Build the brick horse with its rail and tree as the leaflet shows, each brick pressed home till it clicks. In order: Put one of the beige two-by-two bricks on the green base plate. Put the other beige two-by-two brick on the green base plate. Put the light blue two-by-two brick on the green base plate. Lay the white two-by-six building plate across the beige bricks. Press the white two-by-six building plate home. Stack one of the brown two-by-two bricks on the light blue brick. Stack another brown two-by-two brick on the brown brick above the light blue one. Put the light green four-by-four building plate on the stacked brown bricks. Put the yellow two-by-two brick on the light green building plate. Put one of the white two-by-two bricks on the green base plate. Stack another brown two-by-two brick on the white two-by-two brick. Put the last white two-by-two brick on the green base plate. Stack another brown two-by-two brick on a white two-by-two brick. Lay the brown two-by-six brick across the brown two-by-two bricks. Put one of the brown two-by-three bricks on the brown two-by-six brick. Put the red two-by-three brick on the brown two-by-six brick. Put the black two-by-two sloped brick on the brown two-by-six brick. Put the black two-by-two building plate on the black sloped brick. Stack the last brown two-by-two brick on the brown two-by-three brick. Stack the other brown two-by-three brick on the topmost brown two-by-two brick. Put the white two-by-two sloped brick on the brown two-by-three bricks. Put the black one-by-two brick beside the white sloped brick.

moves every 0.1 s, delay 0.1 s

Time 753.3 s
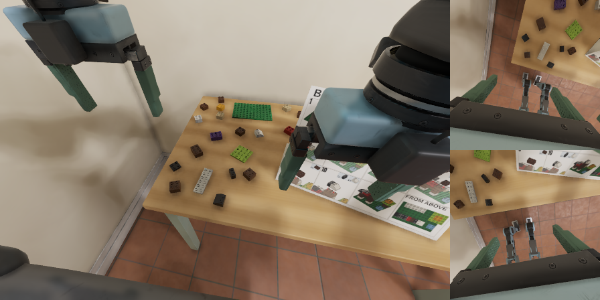C547 R534551280501600500599499488110e608511269 L454541309500600499599500490110e386507281 E507548

hold
R500497500e499506505 L500497500e501506505
R500491500e496514512 L500490499e503512512
R500483500e493514515 L500483500e506512516
R500477500501500500500e491509514 L500477500501500500500e508508515
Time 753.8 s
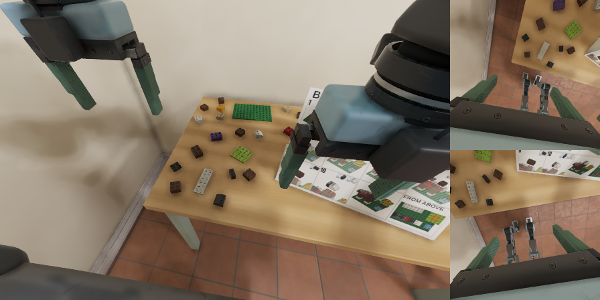C547 R534550280501600500599499488110e608516272 L455540309500600500599500490110e387512284 E507548

R500475500e491503511 L500475500e508500511
R500476499e491498508 L500475500e506490505
R500478500e493495505 L500478500e503482500
R500479500e493493504 L500479500e501479497
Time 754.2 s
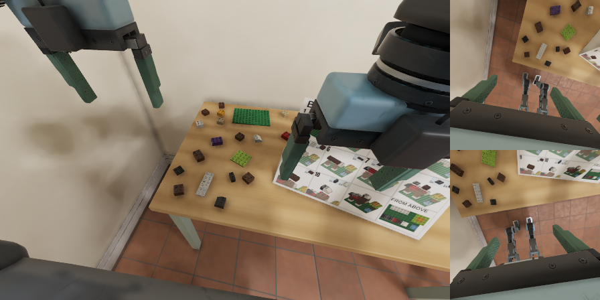C547 R534549283501600501599500488110e604526279 L455538312500600500599500490110e390520291 E507548

R500481500e495491502 L500481500e500481497
R500483500e497488499 L500483500e500482498
R500484500e500484497 L500485500e499482497
R500490501499500500500e502486496 L500490501499500500500e499485497
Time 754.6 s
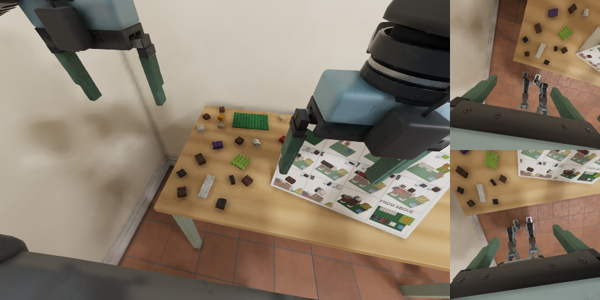C547 R535550285501600501599499488110e602532283 L455539315500600500599500490110e391521293 E507548

R500498501e502496498 L500498501
hold
hold
L500499500
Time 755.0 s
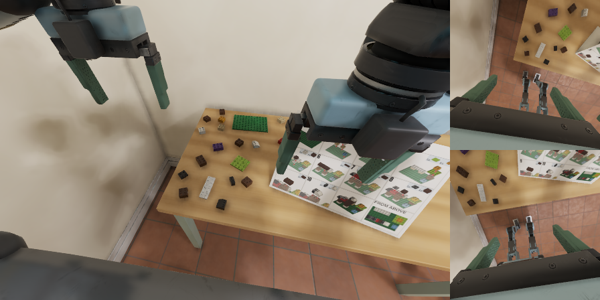C547 R535552287501600500599499488110e603532283 L455542316500600499599500490110e391521294 E507548

hold
R505500500500501500500e505498496
R519502502500505500500e523492483
R533503504500510500500e537486470
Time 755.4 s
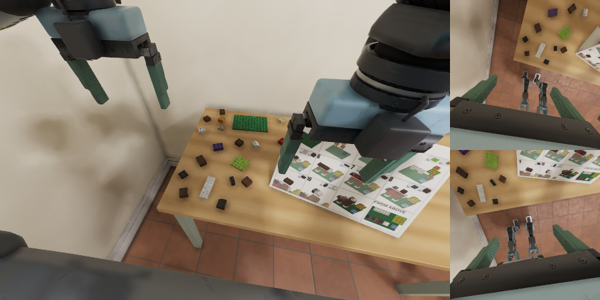C547 R536553287501600500599499487110e604533283 L455542317500600499599500490110e391522294 E507548

R545504504500515500500e543486459
R549504504500518500500e544485452
R549505505500519500500e539486450
R548503506501519500500e531493455
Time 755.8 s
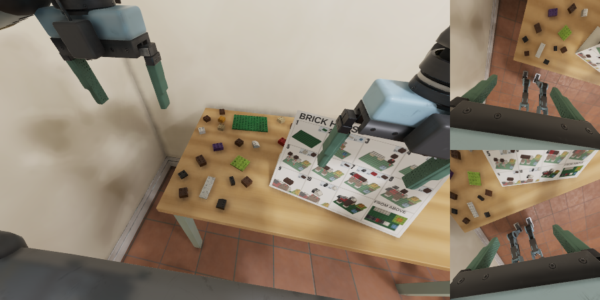C547 R555554289500600499594499465110e621526267 L455542316500600499599500490110e391521294 E507548

R547505505500519500500e526506462
R548505505500519500500e522512466
R550504505500518500500e520513466
R549504505500517500500
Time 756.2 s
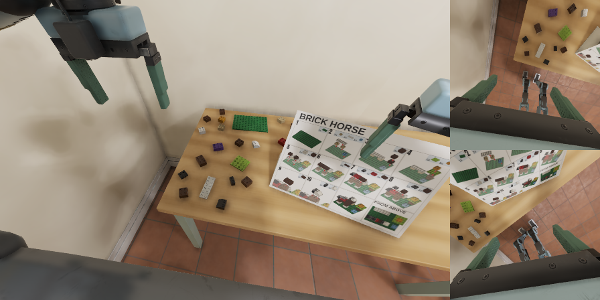C547 R576557292500600500580500440110e633527250 L455542316500600499599500490110e391521294 E507548

R541504504500514499500
R529504503500509499500
R514502502
R504500501
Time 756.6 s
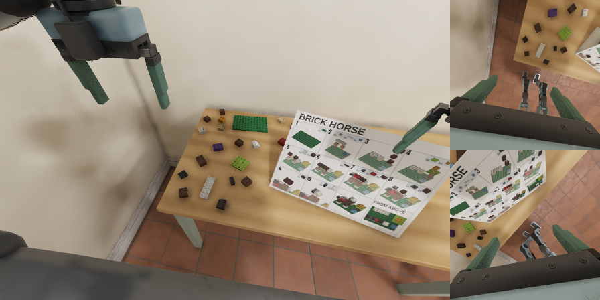C547 R592559293500600499568500427110e638532240 L455542316500600499599500490110e391521294 E507548

hold
hold
E497504
E483520
E466541
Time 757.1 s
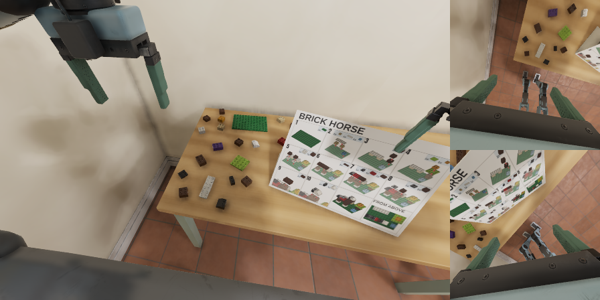C548 R592558294500600500569500428110e638532241 L455542316500600499600500490110e390521293 E507548

E457552
E464543
hold
hold
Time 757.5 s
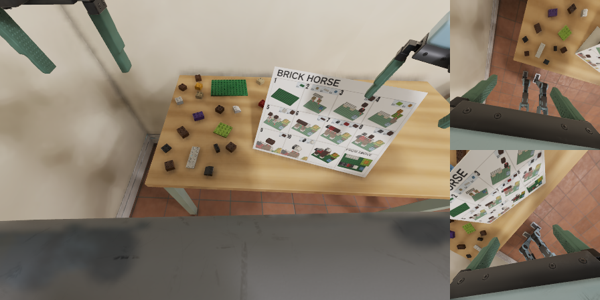C559 R580555311500600500580500439110e635529265 L442539311500600499600500506110e382518278 E498559

hold
hold
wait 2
L490506503500501500460e493500493
L479513506500502500460e484498483
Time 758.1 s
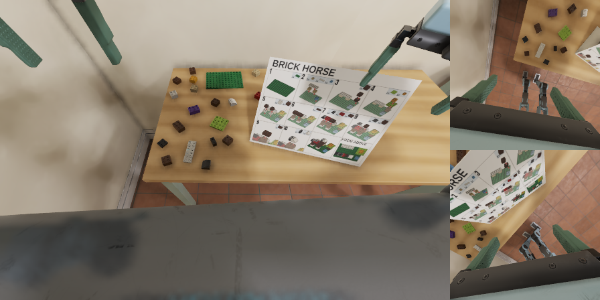C560 R579555313500600500581500441110e635528268 L441538310500600499600500508110e381518276 E497560

L470519508500503500460e479496476
L465521510501504500460e478496473
L463523511501504500473e480502476
L465522511501503500500e483509481
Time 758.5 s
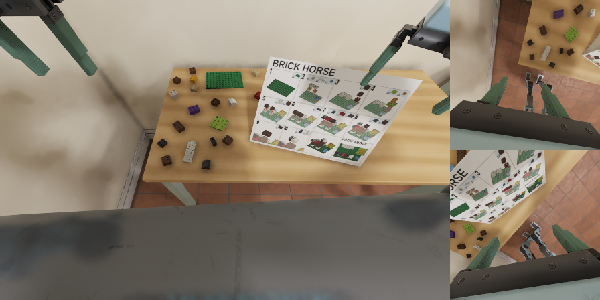C560 R579555312500600500581500441110e635528268 L429546313500600500600500504063e374516267 E497560

L471518509500503500500
L479513506500502500500
L489506503
L497502501
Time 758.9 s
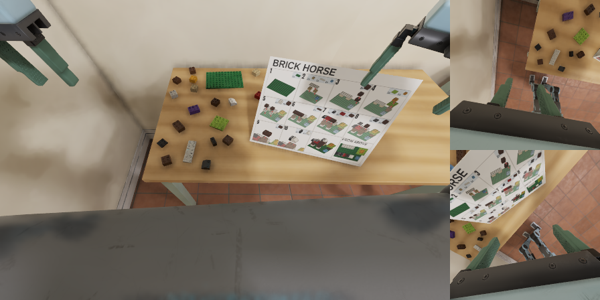C560 R579554312500600500581500441110e635528268 L416553316500600500600500499051e368520260 E497560

hold
hold
hold
B503498500
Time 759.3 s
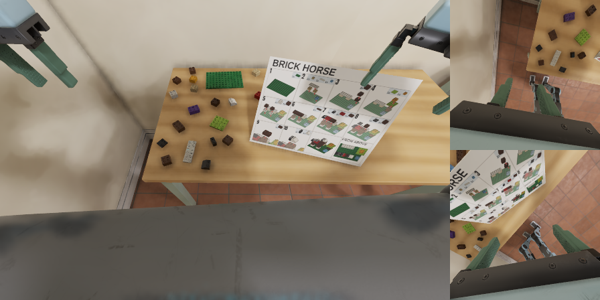C560 R579554312500600500581500441110e635528268 L415554316500600500600500500051e368521260 E497560

B509493499
B516488498
B522483497
B528479496
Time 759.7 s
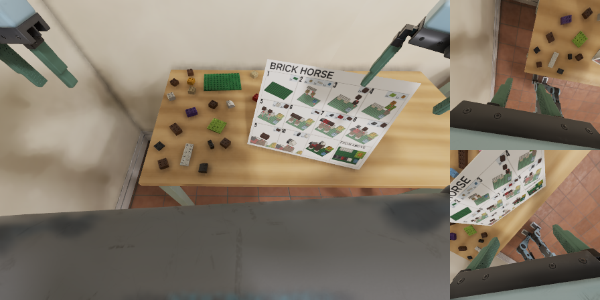C560 R579554312500600500581500441110e634528267 L415554316500600500600500500051e367521259 E497560

B534475496
B538472495
B542469495
B545466494
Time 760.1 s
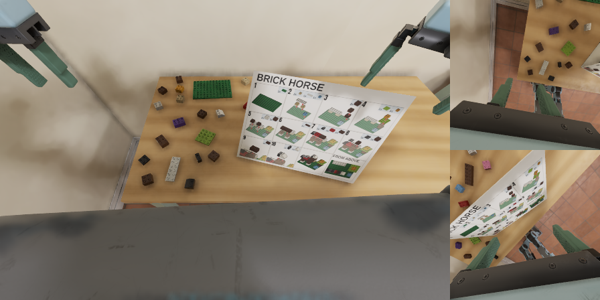C560 R579554312500600500581500441110e633528266 L415554316500600500600500500051e366521257 E497560

B547464494
B550463494
B550463494
B551462494
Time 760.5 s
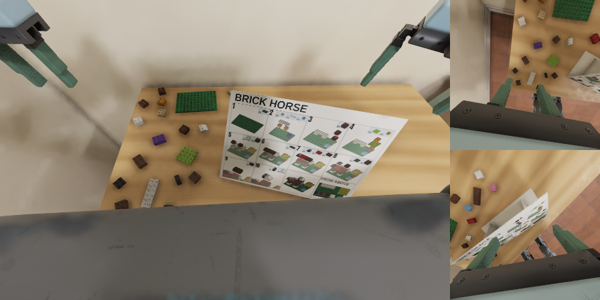C560 R579554312500600500581500441110e632528265 L415554316500600500600500500051e366521257 E497560

B550462494
B548464494
B546466494
B542468494
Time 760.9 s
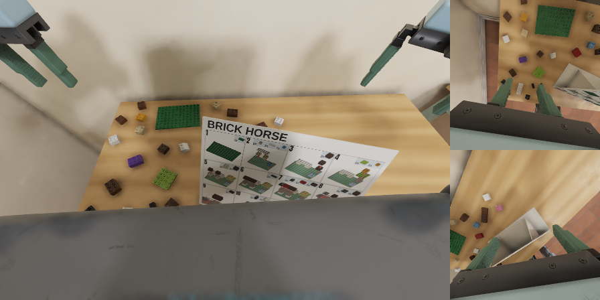C560 R579555312500600500581500441110e632528265 L415554316500600500600500500051e366521257 E497560

B538471495
B534474496
B529479496
B523483497
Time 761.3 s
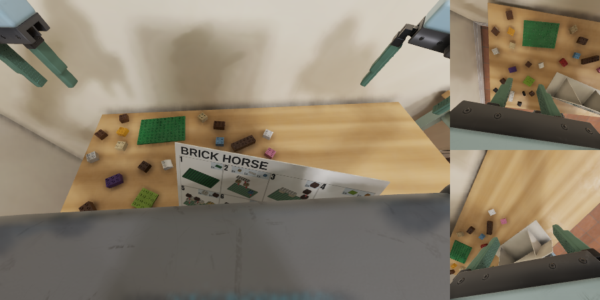C560 R579555312500600500581500441110e633528266 L415554316500600500600500500051e366521258 E497560

B517487498
B510492499
hold
hold
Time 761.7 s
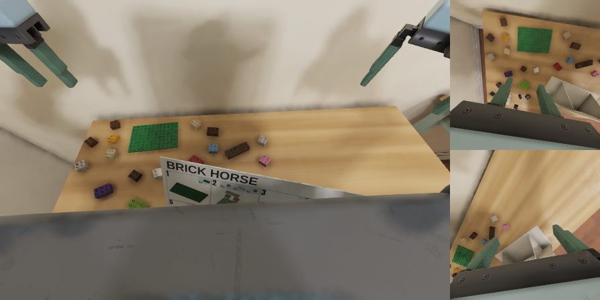C560 R579555312500600499581500441110e634528267 L415554316500600500600500500051e367521259 E497560

hold
hold
hold
L492515503
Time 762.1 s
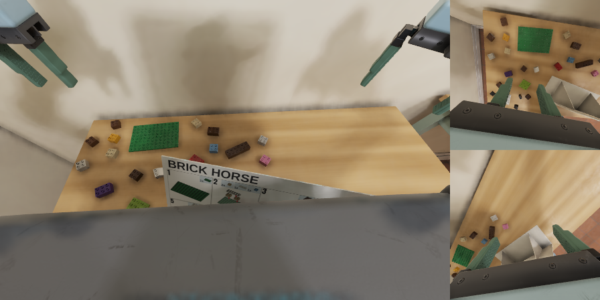C560 R579554312500600500581500441110e635528268 L415554316500600500600500500051e368521260 E497560

L482531504500501500500
L478544505
L480550506500502500500
L481552506500502500500e492518490
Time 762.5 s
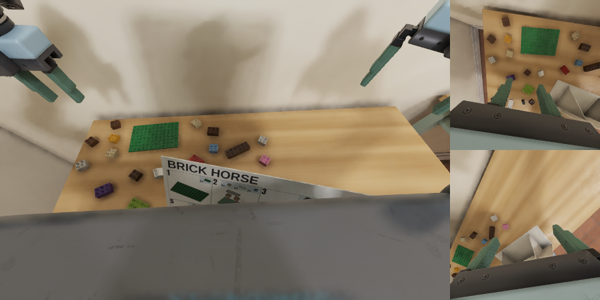C560 R579554312500600500581500441110e635528268 L408568318500600500600500498051e365526257 E497560

L481551506500502500500
L481551505500502500500
L481552505500502500500
L481552506501502500500
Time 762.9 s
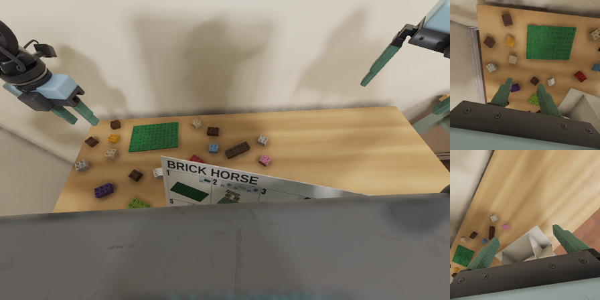C560 R579554312500600500581500441110e635528268 L400591320500600499600500495051e362534254 E497560

L481551506501502500500
L481552505e500513500
L482552505500501500500e502512504
L485548504500502500500
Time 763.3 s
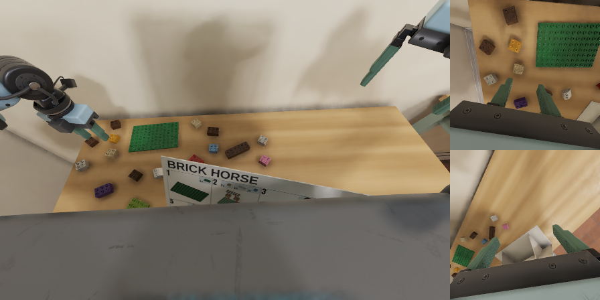C560 R579554312500600500581500441110e635528268 L392613322500600500600500493051e361542253 E497560

L489542501
L494527500
L498514500
L500504501
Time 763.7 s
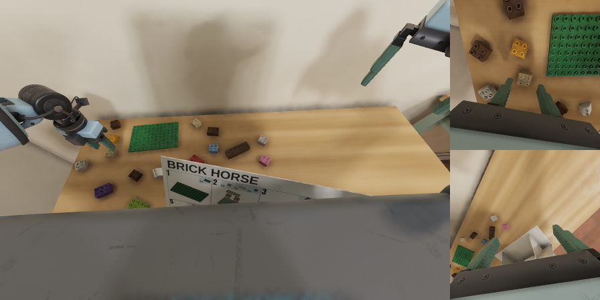C560 R579554312500600500581500441110e635528268 L388628322500600499600500491051e362547254 E497560

hold
hold
L500500500
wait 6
L500500499
hold
hold
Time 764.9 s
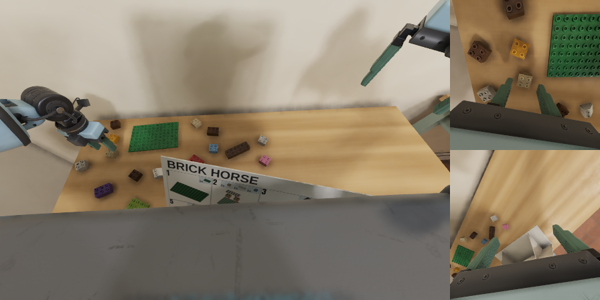C560 R579554312500600500581500441110e635528268 L388629322500600500600500491051e362547255 E497560

hold
L499510499
L499520498
L499522498500499500500
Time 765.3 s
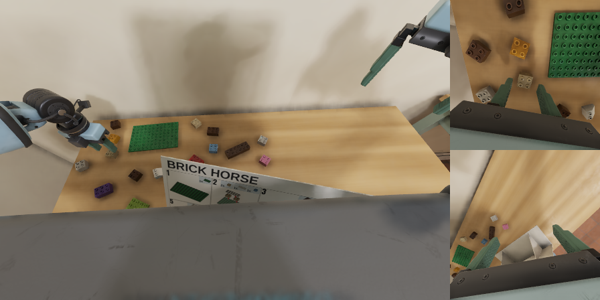C560 R579554312500600500581500441110e634528268 L387632322500600500600500491051e362548255 E497560

L500516499
L500509499
L500503500
hold
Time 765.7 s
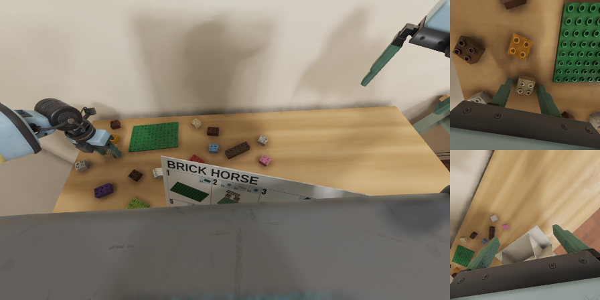C560 R579554312500600500581500441110e635528268 L387637321500600500600500492051e363550256 E497560

hold
L500500500500500500460
L500500500500500500460
L500500500500500500460
L500500500500500500463
hold
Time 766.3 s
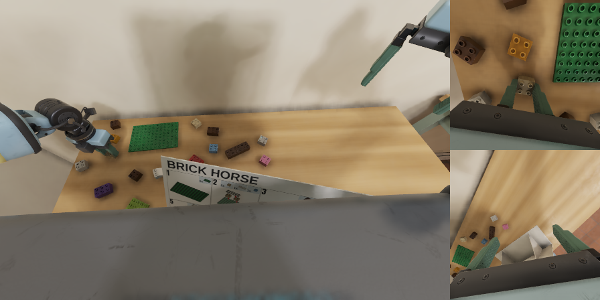C560 R579554312500600500581500441110e635528268 L387637321500600500600500492031e363550256 E497560

hold
L501494501
L502482503
L507475512500499500500
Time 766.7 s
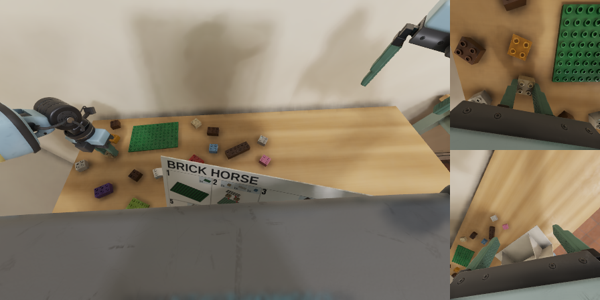C560 R579554312500600500581500441110e635528268 L387636321500600500600500492030e363550255 E497560

L515475525500496500500
L521482535500493500500e519494531
L523489540500491500500
L524494541500491500500
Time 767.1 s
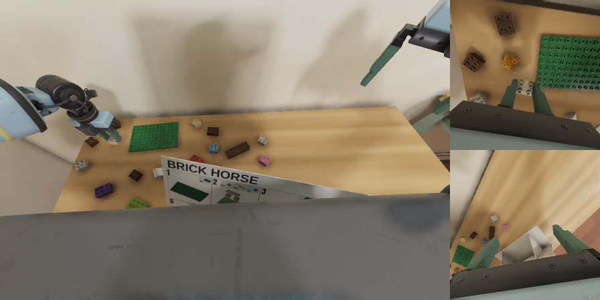C560 R579554312500600500581500441110e635528268 L394627333500600500600500499030e367548263 E497560

L524497541500491500500
L522501538501492500500
L518509531501493500500
L512513520500495500500
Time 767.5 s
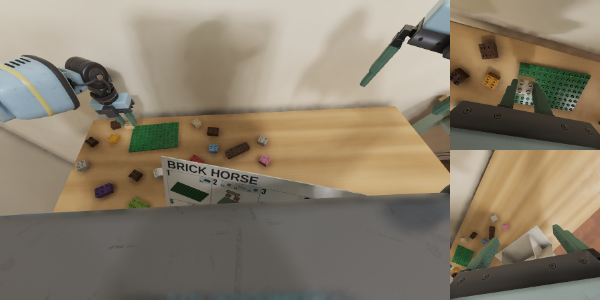C560 R579555312500600500581500441110e634528268 L403627350500600500599500512030e380549278 E497560

L505511509
L501507502
hold
hold
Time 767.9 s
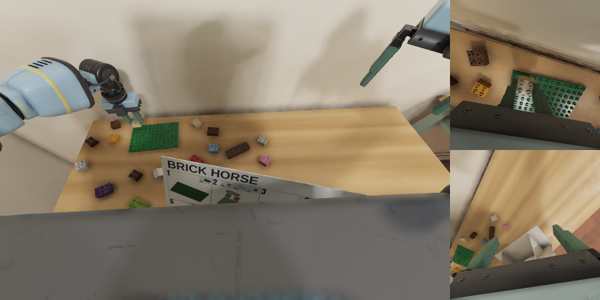C560 R579555312500600500581500441110e635528268 L405631354500600500599500515030e386552283 E497560

hold
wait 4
L499507499
L499512498
L499511498
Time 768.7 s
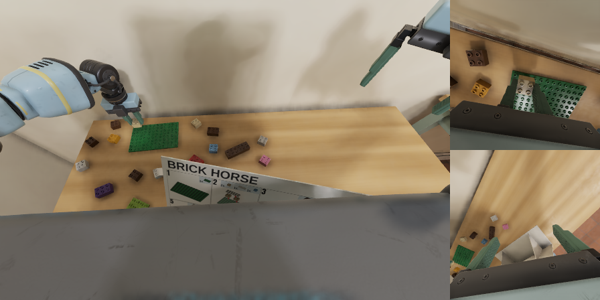C560 R579555312500600500581500441110e634528268 L405632354500600500599500515030e386553283 E497560

L500506500
L500504500
L500504500
L500508500
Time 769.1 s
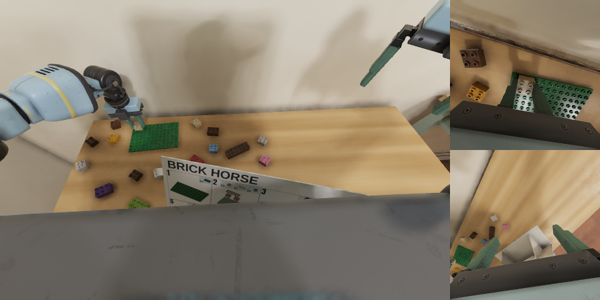C560 R579555312500600500581500441110e635528268 L405635353500600500599500515030e387555283 E497560

L500511500
L500510500500500501500
hold
L500505500
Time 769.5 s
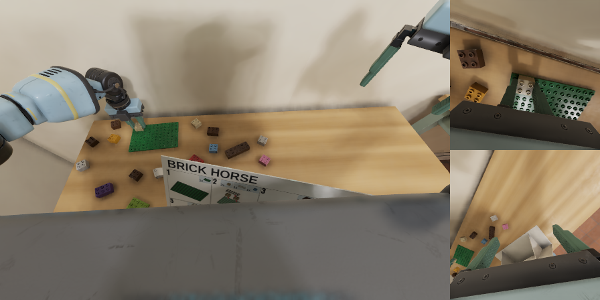C560 R579555313500600500581500441110e634528268 L405637354500600500599500515031e387556284 E497560

L500502500
L500501500
hold
hold
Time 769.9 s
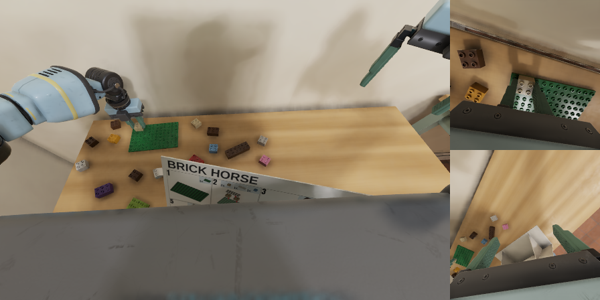C560 R579555312500600500581500441110e635528268 L405636353499600500599501515030e387555283 E497560

L500501500500500500520
hold
hold
hold
L503492499
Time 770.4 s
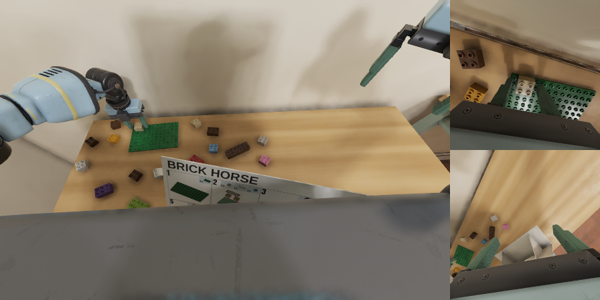C560 R579555312500600500581500441110e635528268 L405637353499600500599501515050e387556283 E497560

L506479497
L517473492501496500500
L532478484502491500500e491483496
L543486480504488501500
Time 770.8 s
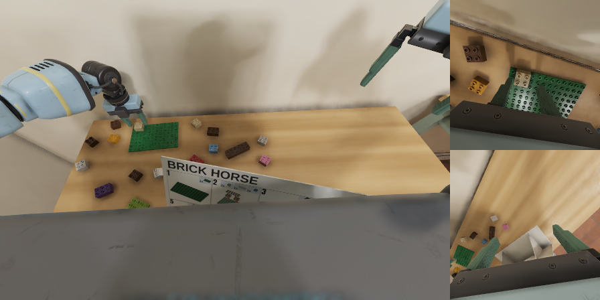C560 R579555312500600500581500441110e635528268 L408630352499600501599501517050e385552282 E497560

L547492480504485501500
L549496485504484501500
L551497492504483501500
L552497503504482501500
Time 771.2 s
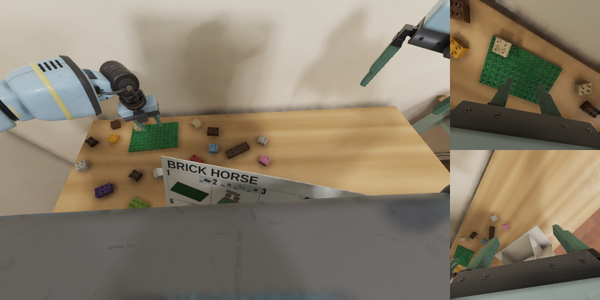C560 R579555312500600500581500441110e635528268 L428625345497600507593501537050e385548283 E497560

L551497513504482502500
L548498521504483502500
L545498527504484502500
L539503528504486502500
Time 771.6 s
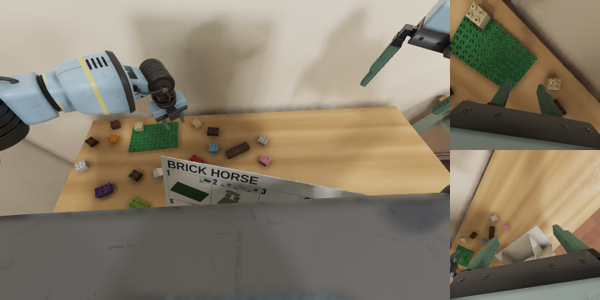C560 R579555312500600500581500441110e634528268 L450624350491599511580500560050e401549293 E497560

L533510524503488502500
L523514516502492502500
L510511507
L501507502
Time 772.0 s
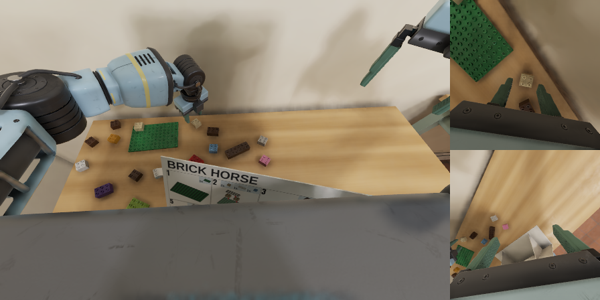C560 R579555312500600500581500441110e634528268 L464627360486598513568500573050e421552299 E497560

hold
hold
hold
hold
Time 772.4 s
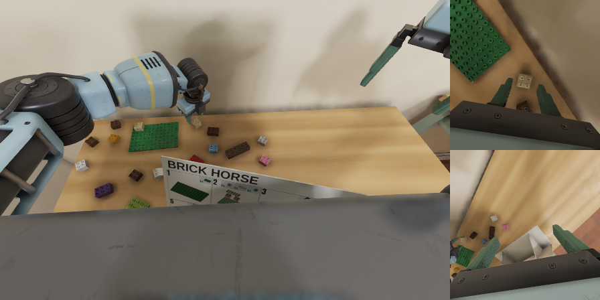C560 R579555312500600500581500441110e635528268 L464629361485598514568500573050e422554299 E497560

hold
hold
hold
L500511501500499500500
L499521501
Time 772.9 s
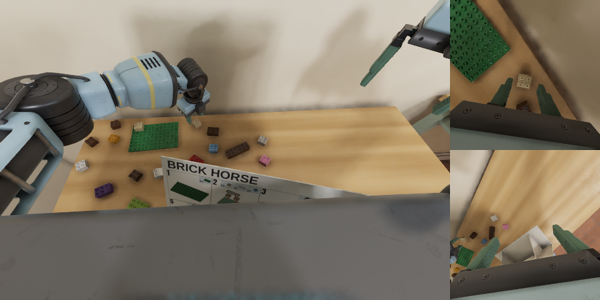C560 R579555312500600500581500441110e635528268 L464629361485598514568500573050e422553299 E497560

L499523500
L500517500
L500510500
L500503500
